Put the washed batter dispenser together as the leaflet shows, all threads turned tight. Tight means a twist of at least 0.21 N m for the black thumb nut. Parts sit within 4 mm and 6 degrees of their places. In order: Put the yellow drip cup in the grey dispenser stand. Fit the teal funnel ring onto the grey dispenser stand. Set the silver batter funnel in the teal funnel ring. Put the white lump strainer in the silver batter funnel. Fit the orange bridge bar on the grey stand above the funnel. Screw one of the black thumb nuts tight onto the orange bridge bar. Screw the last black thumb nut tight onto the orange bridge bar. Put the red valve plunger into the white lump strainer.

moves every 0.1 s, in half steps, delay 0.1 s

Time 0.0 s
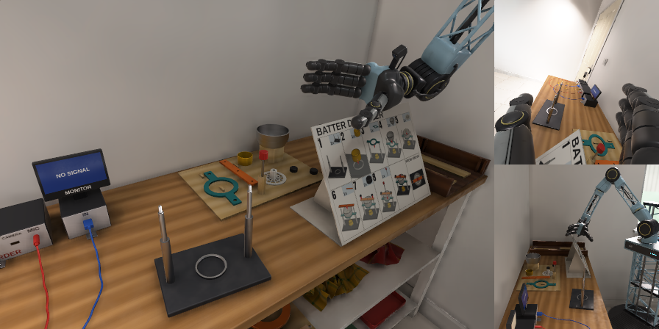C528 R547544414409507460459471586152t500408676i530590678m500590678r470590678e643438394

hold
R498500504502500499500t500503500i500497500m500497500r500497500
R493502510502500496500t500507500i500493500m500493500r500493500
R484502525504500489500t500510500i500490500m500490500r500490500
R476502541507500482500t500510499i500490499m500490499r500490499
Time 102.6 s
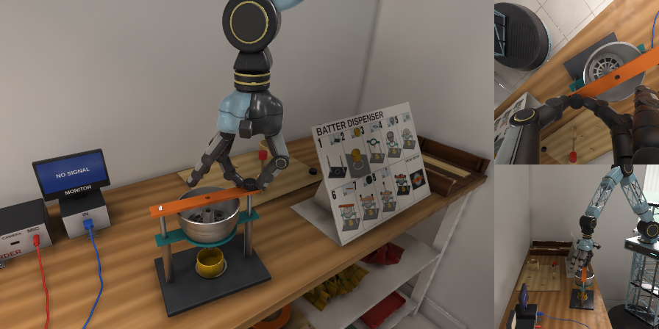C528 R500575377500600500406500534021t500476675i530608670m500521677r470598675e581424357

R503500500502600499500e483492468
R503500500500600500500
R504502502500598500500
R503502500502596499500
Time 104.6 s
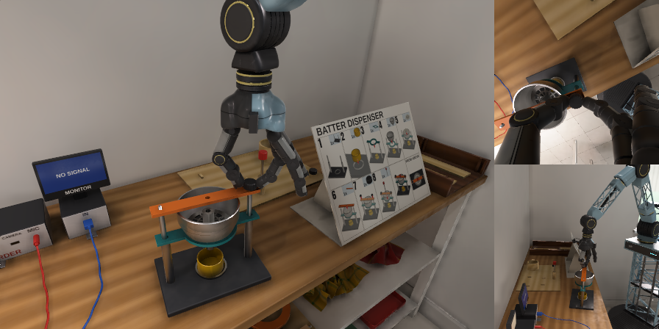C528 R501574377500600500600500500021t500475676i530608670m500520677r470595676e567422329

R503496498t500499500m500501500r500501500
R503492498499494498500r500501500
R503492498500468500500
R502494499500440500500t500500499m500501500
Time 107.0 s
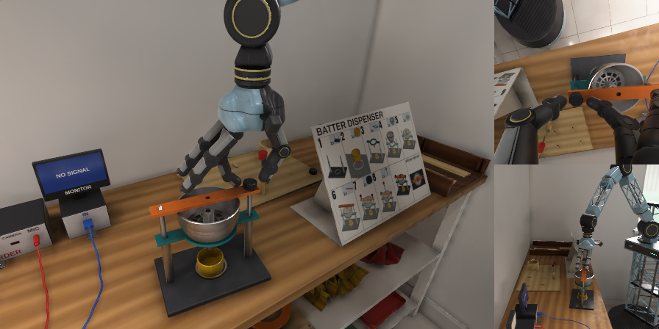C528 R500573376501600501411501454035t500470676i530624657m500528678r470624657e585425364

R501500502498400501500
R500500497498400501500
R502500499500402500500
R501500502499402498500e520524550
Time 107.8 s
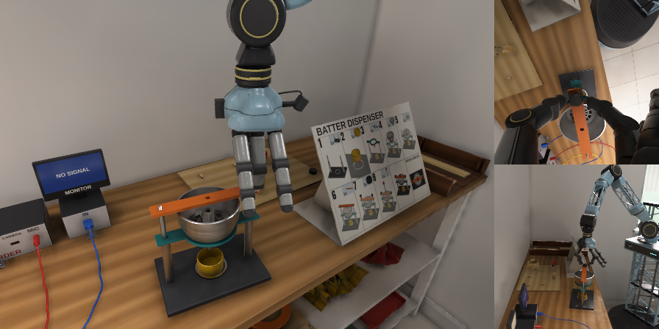C528 R501573376501600501529500404035t500470676i530624657m500528678r470624657e593433381

R501504502498406501500
R500506503500410500500
R500506500500418500500
R499506498500436500500
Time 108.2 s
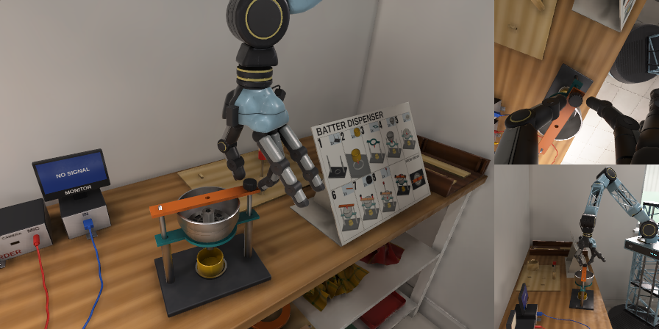C528 R501573376500600500584500445035t500470676i530624657m500528678r470624657e597440391

R501504502500466500500e506520521
hold
hold
R502500499
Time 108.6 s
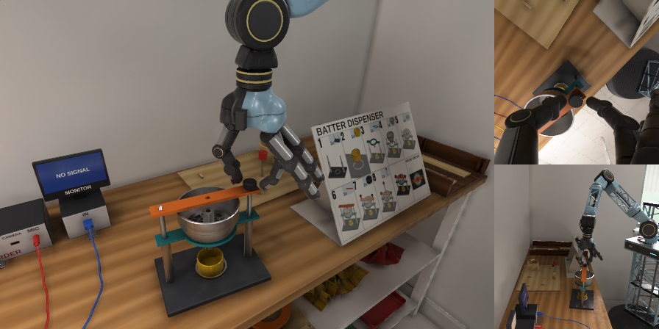C528 R501574376500600500594500465035t500470676i530624657m500528678r470624657e599444396

Rt500503500m500496500
R500502500t500506500m500494500
Rt500509500m500494500
R500502500t500501500m500494500
R502502499500512500500t500501499m500498499
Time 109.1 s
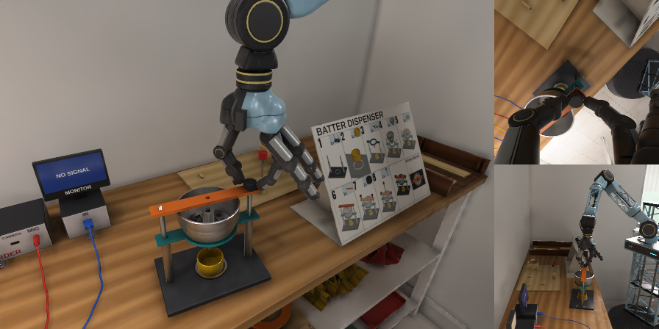C528 R501574377500600500594500465025t500474676i530624657m500523679r470624657e599444396

R502502499500538500500t500505498i500498502m500492497r500498502
R500500497500566500500t500511496i500493506m500486494r500493506
R499500498500584500500t500515495i500493506m500481493
R499500498500594500500i500492506r500492506e481468459
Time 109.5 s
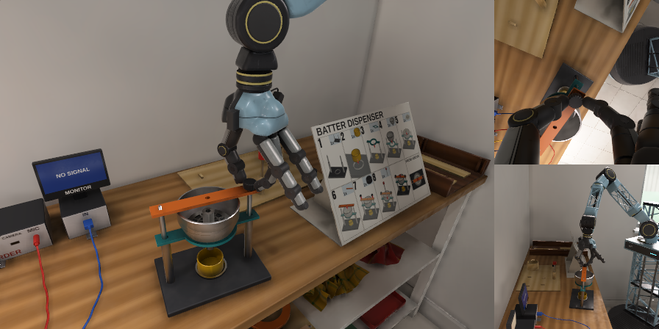C528 R501575376500600500570500429022t500475675i530619661m500520677r470619662e596439390

R499500498500596500500i500492506r500492506
R499500498500596500500i500492506r500492506
R500500497500596500500i500492505r500492505
R500500500500596500500i500492505r500492505
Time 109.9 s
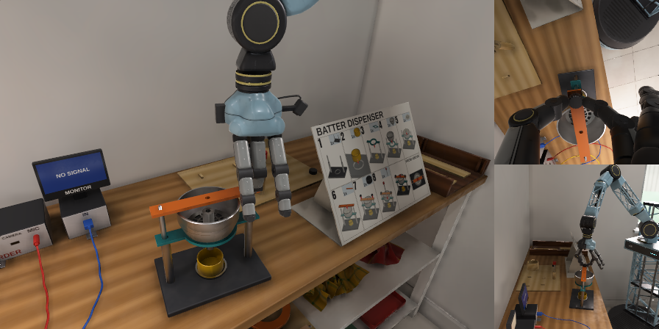C528 R501575376500600500506500400021t500475675i530610668m500519677r470610669e591432380

R500500500500596500500i500492505r500492505
R500500500500598500500i500492505r500492505e481482459
R500500500502600499500
R500500500502600499500
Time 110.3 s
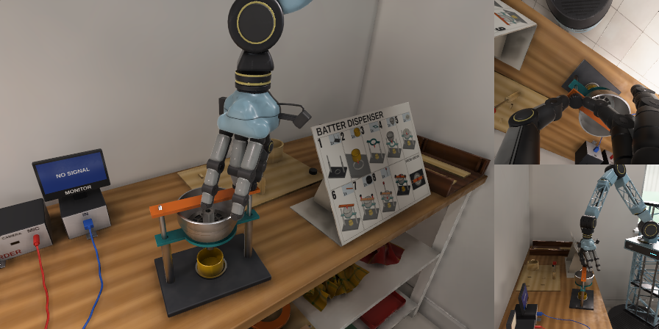C528 R500575376500600500437500422021t500475675i530601674m500520678r470601674e587428370

R500500500500600500500
R500500500500600500500
R500500500500600500500
R501500502502600499500e483490465
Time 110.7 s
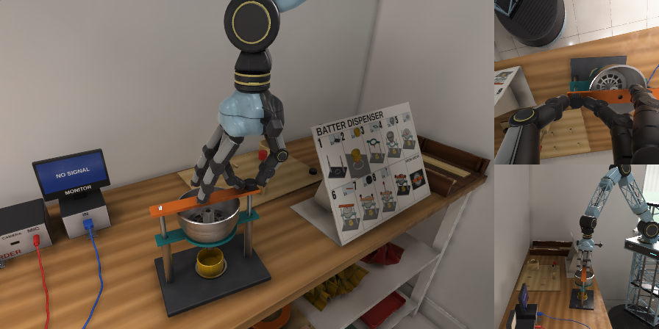C528 R500575377500600500403500477021t500476675i530600675m500520678r470599675e584425363

R503500500502600499500
R503502500500600500500
R503502500500602500500
R503500500500600500500
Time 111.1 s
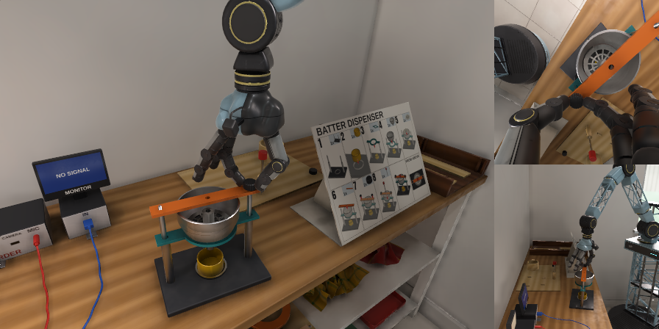C528 R500575377500600500413500549021t500476675i530600675m500521678r470599675e580423355

R503502500500598497500
R503502500500596497500
R503502500502596499500
R504502499500596500500e487496472
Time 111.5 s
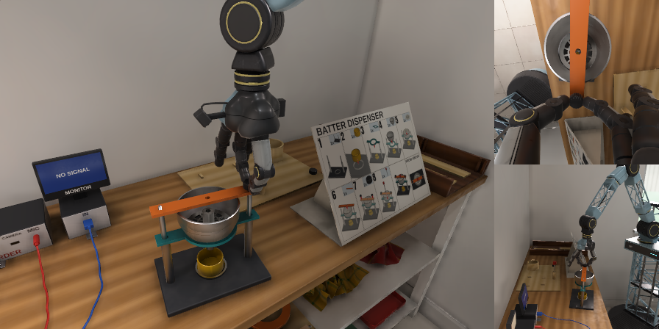C528 R500575377500600500477500597021t500476675i530600675m500520678r470599675e575422345

R504502499500596500500
R504502499500596500500
R503502498502596499500
R504502499500596497500
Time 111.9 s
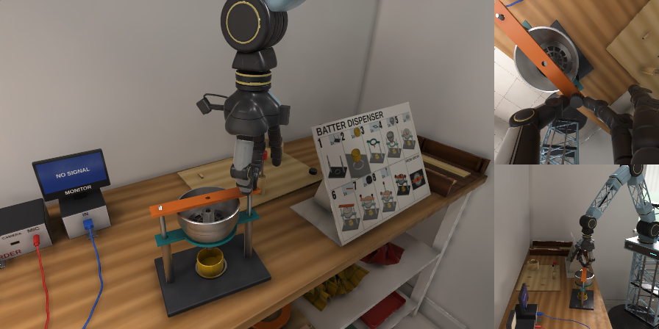C528 R500574377500600500547500588021t500476675i530600675m500520678r470599675e572421339

R504502499499596498500
R503502498500596500500e486502475
R505502496502594499500
R505502496502586499500
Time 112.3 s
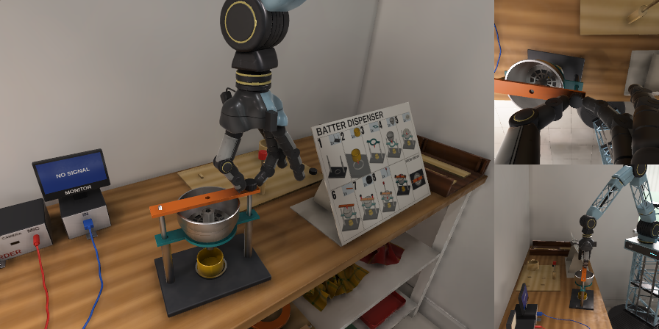C528 R501574377500600500593500536021t500475675i530600675m500520678r470599675e569422333

R503502498500574497500
R503502498499546498500
hold
hold
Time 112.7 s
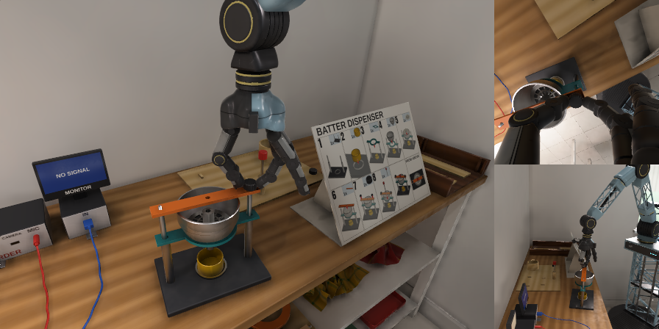C528 R501574377500600500600500500021t500475675i530600675m500520678r470599675e566422329

hold
Rt500510497i500499500m500486495
R503500498t500504499m500494498
R503496498t500499500i500501500m500501500
R503494498500494500500i500501500
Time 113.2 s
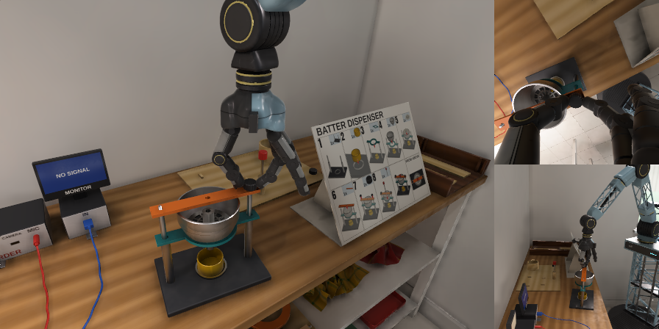C528 R501574377500600500600500500023t500474676i530598675m500520678r470599675e567422329

R502492499500468500500m500501500
R500492500500440500500t500500499m500501500
R501496502500420500500t500498500m500503500
R501498502500408500500t500496500m500504500
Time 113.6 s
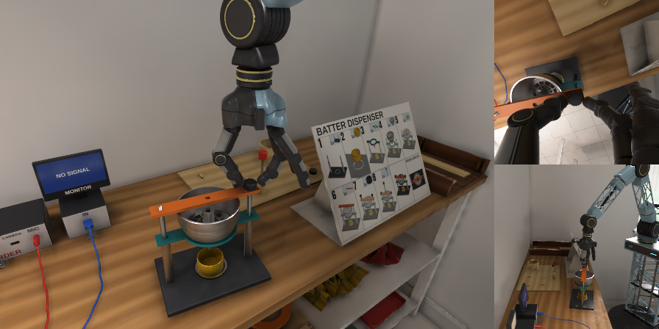C528 R501573377500600500595499530025t500473676i530600675m500522678r470599675e569421332

R500500500500404500500t500497500i500507496m500505500r500507496
R498500501498404501500i500513492m500504500r500514491e519498538
R498500501498404501500i500518488m500503500r500514491
R500498503498404501500i500516488r500514490
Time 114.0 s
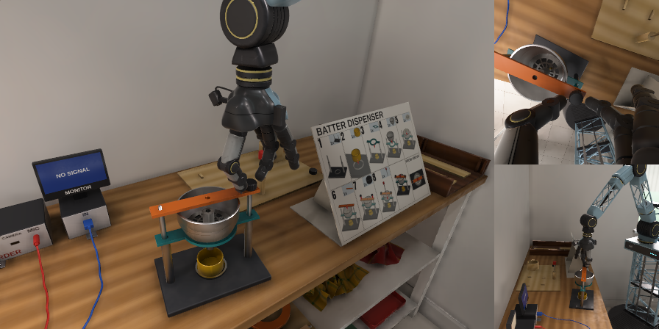C528 R501573377500600500553499585034t500470676i530609670m500527678r470608670e573421339

R499498498500404500500r500513490
R499500498500404500500i500507494
R500500500499404498500r500506495
R498500501497404500500i500503497e519504538
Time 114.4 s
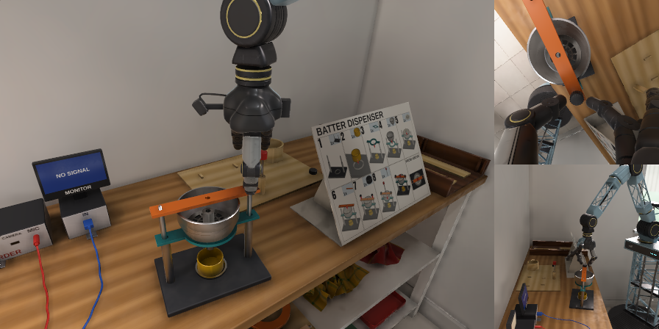C528 R501573377501600501483499599035t500470676i530622659m500528678r470623659e576421345

R498500501498404501500
R500500500498406501500
R499498498500406500500
R499498498500404500500
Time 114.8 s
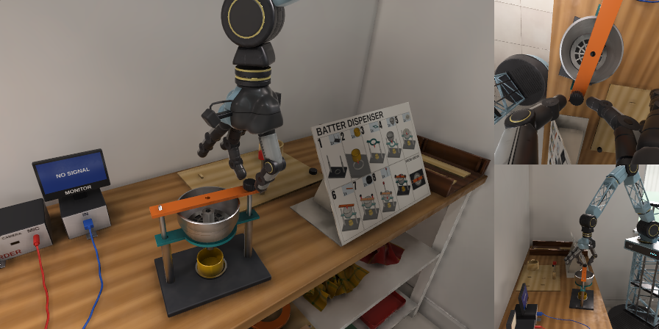C528 R501573377501600500423500563035t500470676i530624657m500528678r470624657e579422352

R500500500498404501500e519508538
R500500500498404501500
R500500500500404500500
R500500497500404500500
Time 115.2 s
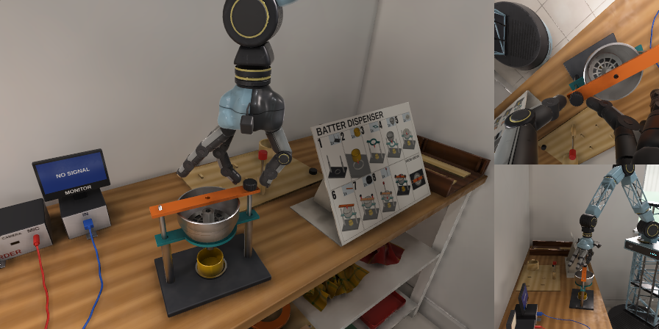C528 R500573377500600500400500496035t500470676i530624657m500528678r470624657e583423359

R502500499499404498500e518514544
R501500502499402498500
R500500500500402500500
R500500497498400501500
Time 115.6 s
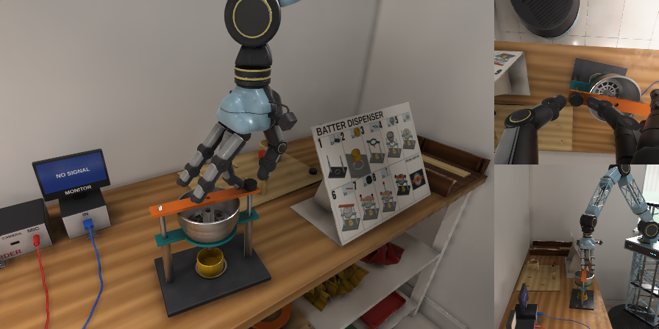C528 R501573377501600500428501431035t500470676i530624657m500528678r470624657e587426368

R502500499500400500500
R502500503500402500500e522524549
R500500500500404500500
R500500500499406498500
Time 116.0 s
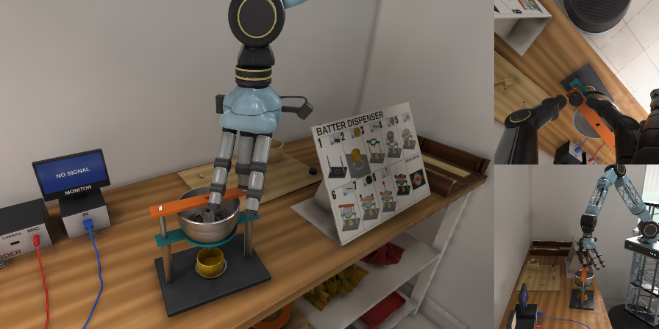C528 R501573376500600501494501400035t500470676i530624657m500528678r470624657e592431378

R500500500499404498500
R501502502500404500500
R501502502498404501500e521534552
R503504500500408500500
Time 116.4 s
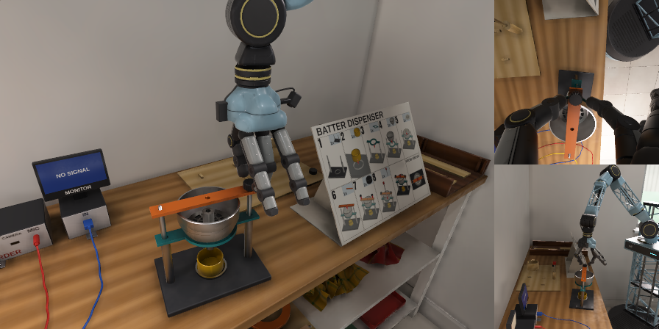C528 R501573376501600501561500421035t500470676i530624657m500528678r470624657e596437388

R501508502500418500500
R500508500500438500500
R500504500500468500500
hold
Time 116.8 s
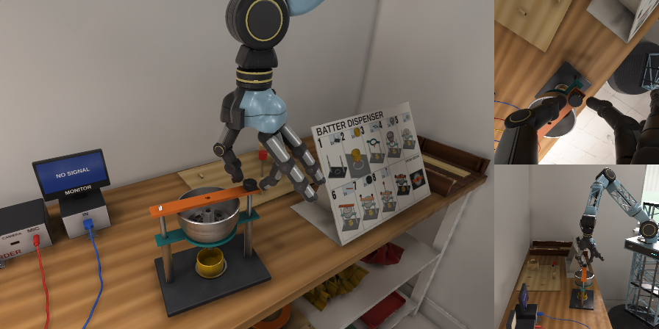C528 R501574377500600500593500464035t500470676i530624657m500528678r470624657e598443394

R499500498500500500500
hold
R500500500t500502500m500498500
Rt500506500m500494500
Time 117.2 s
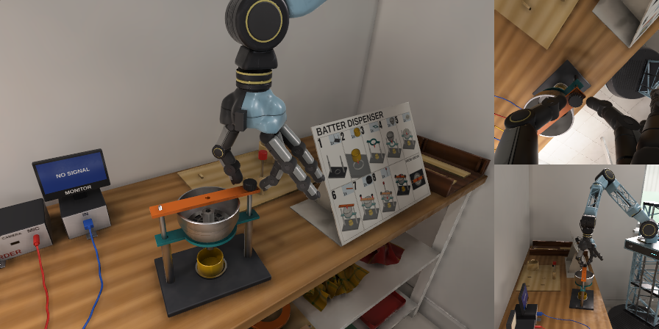C528 R501574377501600500594500465035t500470676i530624657m500528678r470624657e598443394

R500502500t500509500m500491500
R500502500t500504500m500495500
R502502499500512500500t500498500m500495500e500502500
R502500499500538500500t500504499i500499501m500494498
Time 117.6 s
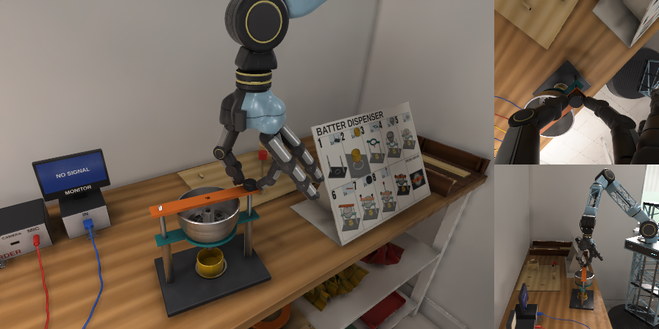C528 R501575377500600500593500464025t500474676i530624657m500522678r470624657e598443394

R502502499500566500500t500510497i500495504m500487495r500496503
R499500498500584500500t500516495i500493506m500482492r500492507
R499500498500592500500i500492506m500482493
R499500498500596500500t500515495i500492506m500482493r500492506
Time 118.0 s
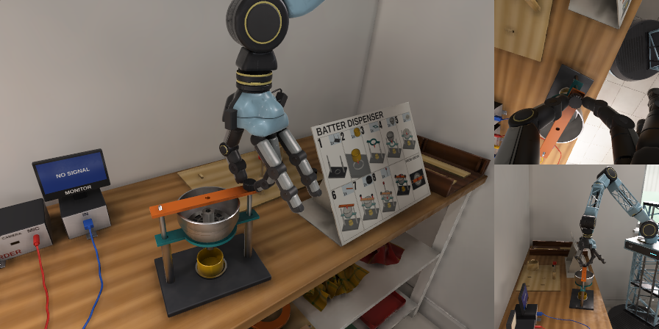C528 R501575376500600500570500429022t500474676i530620660m500519677r470621661e595438389

R499500498500596500500i500492506r500492506e480472457
R499500498500596500500t500514495i500492505r500492505
R499500498500596500500i500492505r500492505
R499500498500596500500i500492505r500493505
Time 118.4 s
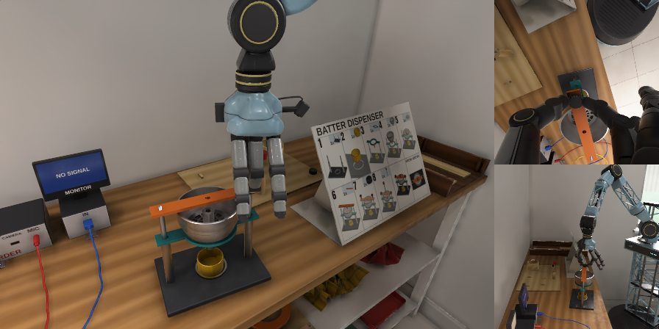C528 R501575376500600500497500400021t500475676i530609668m500520677r470609669e590431376

R500500500500598500500i500492505r500492505
R500500500502600499500i500492504r500496502e481482459
R500500500502600499500i500491504m500481493r500501499
R500500500500600500500r500499500
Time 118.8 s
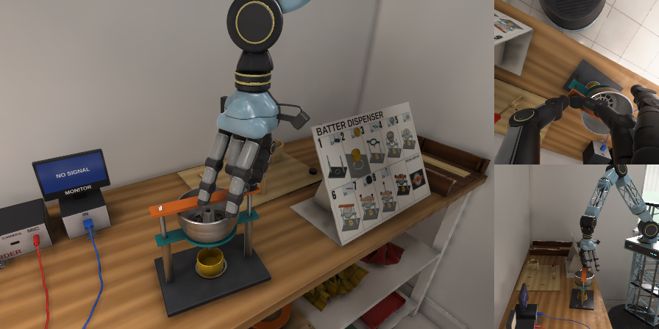C528 R500575376501600500430501428021t500475675i530600674m500520677r470602674e586427367

R501500502500600500500
R501502502500600500500r500496502
R501500502502600499500i500499501r500496502
R501500502502600499500
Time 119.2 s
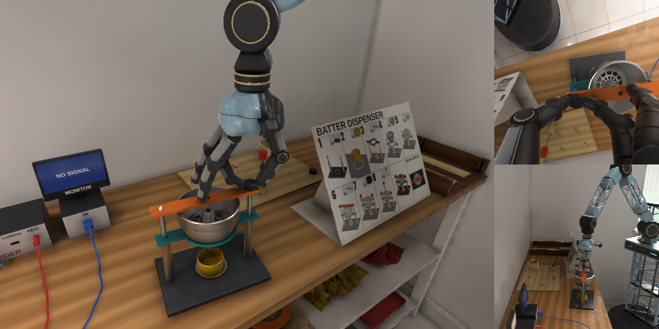C528 R500575377500600500401500486021t500476675i530595676m500520678r470601674e582424361

R503502500502600499500
R503500500500598500500m500480492r500498501
R503500500500596500500e487496472
R503502500500596500500
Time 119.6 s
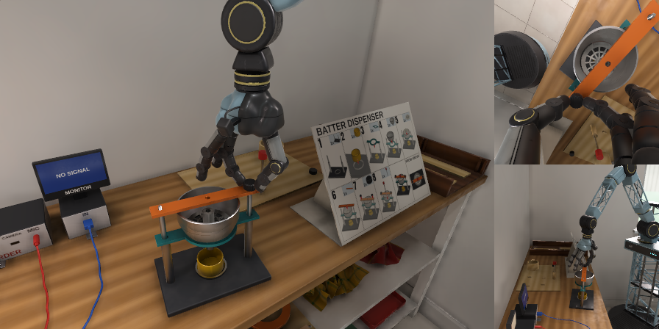C528 R500574377500600500423500564021t500476675i530594676m500520678r470598675e578422351

R503502500502596499500
R504502499500596497500
R504502499499596498500
R504502499500596500500
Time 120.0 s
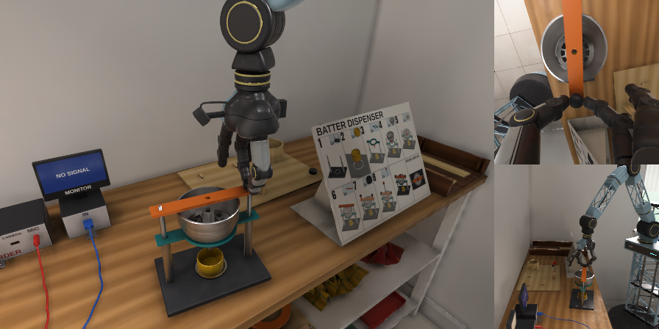C528 R500575377500600500484500599021t500476675i530594676m500520678r470597676e574422344

R504502499502596499500
R504502499502596499500
R504502499499596498500e486500475
R506502498499596498500
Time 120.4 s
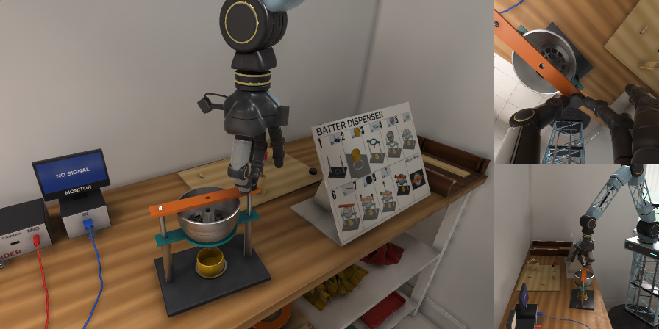C528 R500574377500600500553500585021t500476675i530594676m500520678r470597676e571421337

R506502498500596497500
R505502496502594499500
R505504496502586499500
R505504496500576497500
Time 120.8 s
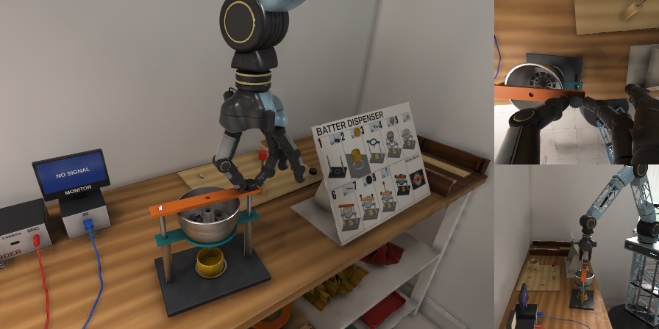C528 R501574377500600500595500530021t500475675i530594676m500520677r470597676e567422330

R503502498499548498500
R503502498500518500500
hold
hold
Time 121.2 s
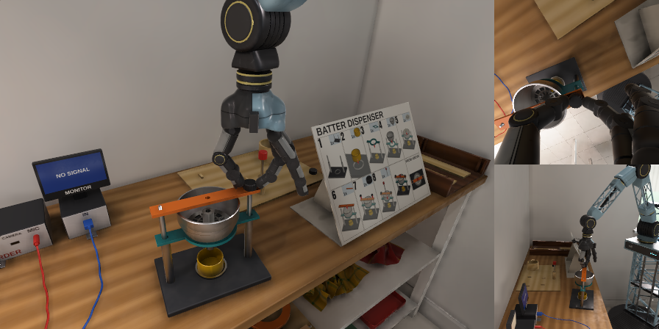C528 R501574377500600500600500500021t500475675i530594676m500520677r470597676e566422328

Rt500508498m500489496
R503500498t500501500m500498500
R503496498t500499500m500501500
R503494498499494498500
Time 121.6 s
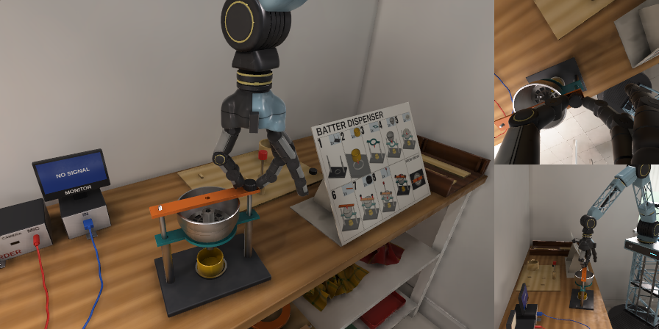C528 R501574377500600500600500500022t500474676i530594676m500520678r470597676e566422328

R502492499499470498500t500500499m500501499
R500494500500442500500t500500499m500501500e517494522
R501496502500418500500t500497499m500504500
R501498502500408500500t500496500m500504500
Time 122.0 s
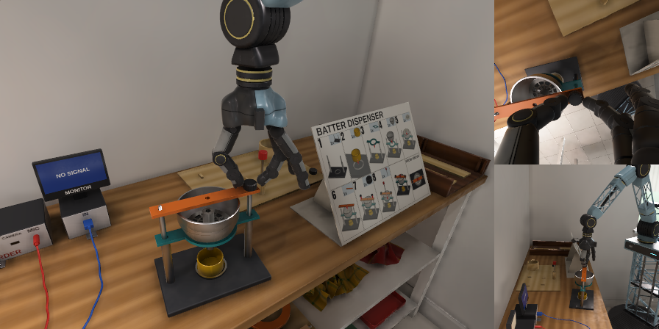C528 R501573377500600500596500529025t500473675i530594676m500521677r470597676e569421331

R498500501500404500500t500497500i500514493m500505500r500512493
R498500501498404501500t500499500i500520489m500504500r500517490
R500498500498404501500i500520488r500516490
R500498500498404501500i500515489r500515489
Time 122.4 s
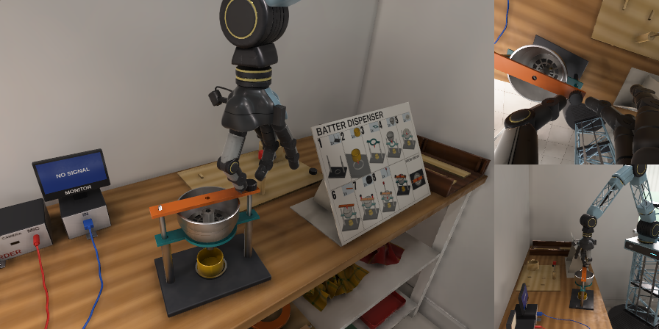C528 R501573377500600500553500585034t500470675i530610669m500527678r470610669e572421337

R499500498500404500500i500511491r500512491e518502537
R498500501500404500500i500508494r500509493
R498500501498404501500
R499500498498404501500i500502498
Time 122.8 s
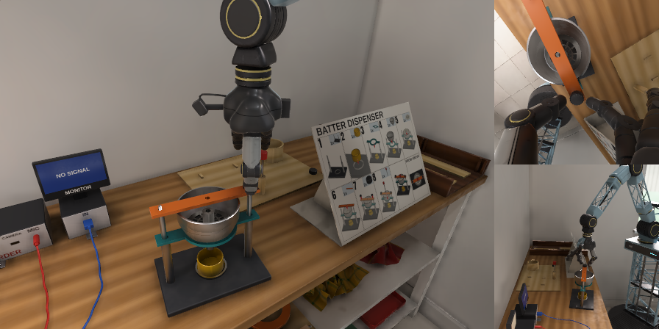C528 R501573377501600501492499600034t500470675i530622659m500528678r470623659e575421343

R500500500500404500500r500500499
R500498500500406500500
R499498498499406498500r500502498
R499500498499404498500r500503497
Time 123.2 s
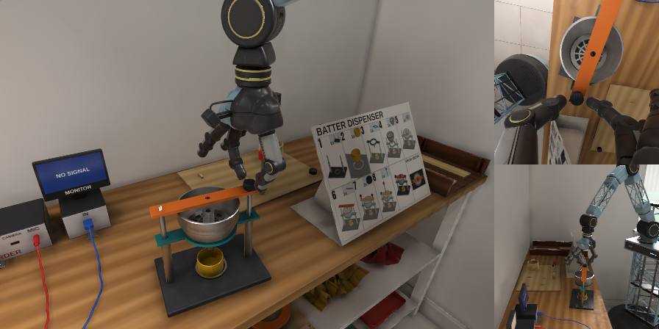C528 R501573377500600501423500564034t500470675i530624657m500528678r470621661e579422351

R498500501498404501500r500503497
R500500500498404501500r500505496e521508542
R502500499500404500500r500505496
R500500500500404500500
